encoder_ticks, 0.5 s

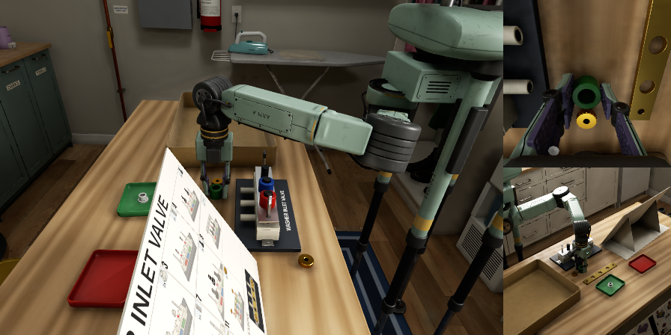R joints -72 105 84 101 75 93 59, 695 166 906, 0 0 -100, 100 0 0, 33. Torso joints 611. Base. Camera 638 844 1383, -4 -85 -52, -100 2 4
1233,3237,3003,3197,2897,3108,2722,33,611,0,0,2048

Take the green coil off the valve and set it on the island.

1231,3237,3002,3197,2897,3108,2723,46,611,0,0,2048
